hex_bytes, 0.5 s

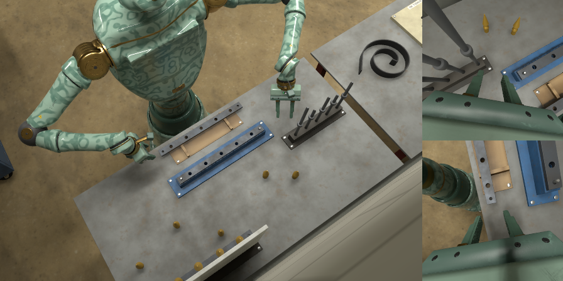R -302 1304 483, 29 94 19, 55 0 -84, 47. L 237 1269 619, 4 83 -55, -98 13 12, 40. Base. Camera 1394, -4 93 37, 100 4 0

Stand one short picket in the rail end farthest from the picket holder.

80080080080080080092D70C64A804A30996440A32800800800
